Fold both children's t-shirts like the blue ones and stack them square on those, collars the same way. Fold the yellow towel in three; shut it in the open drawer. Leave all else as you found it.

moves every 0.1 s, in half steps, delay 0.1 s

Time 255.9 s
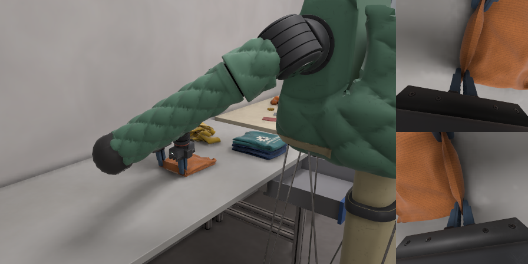C518 R460661640513599504434512426007e557548683 L484661618503599513566488574007e443589492

R509474508 L510474507498500501500
R509472508498500501500 L510472507
R512468509 L510468510
R513466510e505486506 L512466509
R513464510e505484506 L513464510498500501500
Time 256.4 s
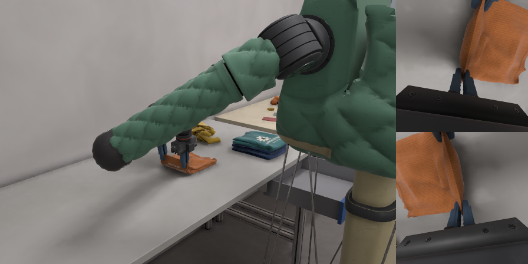C518 R462654642513599504434511425007e560545686 L486654620502599513566489574007e442588495

R514460512498500501500e510486510 L514462512
R515458514 L516458515
R516454515 L519454516498500501500
R517454517498500501500 L519454516e496484535
R519452519 L517452517498500501500e495480536
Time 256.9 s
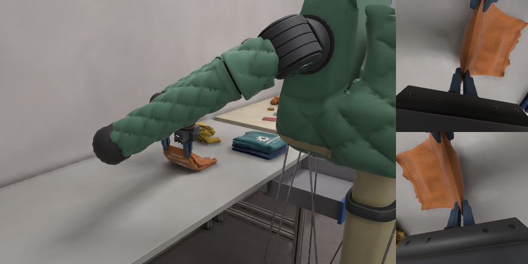C518 R465644645512599503434510425007e565538691 L489643624502599512567490574007e441585500

R520452517 L519452519
R520450517498500501500 L520452517498500501500
R519452519 L520452517498500504500
R519452519498502501500e516480511 L520452517
R520452517 L521452519498500501500
